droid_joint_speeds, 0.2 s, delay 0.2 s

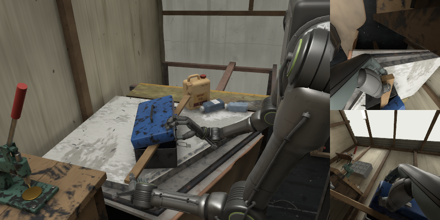R joints 3 12 53 157 -70 -142, 573 -254 790, 82 55 -18, 18 6 98, 40, tips 18 33 147, 25 91 149, 5 91 149, -15 91 144, -33 94 130. L joints 11 -5 71 44 -52 110, 643 28 728, 60 -80 0, 0 0 100, 13, tips 18 -40 148, 25 -71 150, 5 -72 149, -15 -65 145, -33 -67 130. Torso joints 818. Camera 171 780 1505, 34 -82 -47, -93 -35 -5

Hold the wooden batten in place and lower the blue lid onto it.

[0.01, 0.00, -0.05, 0.00, -0.03, -0.02, 0.64, -0.002, -0.028, 0.003, 0.000, 0.026, 0.002, 0.000, 0.011, 0.005, 0.000, 0.014, 0.000, 0.000, 0.007, 0.000, 0.00, 0.00, 0.00, 0.00, 0.00, 0.00, 0.87, -0.002, 0.040, 0.010, 0.002, -0.036, 0.010, 0.000, -0.018, 0.007, 0.000, 0.000, 0.000, 0.000, 0.000, 0.000, 0.000]
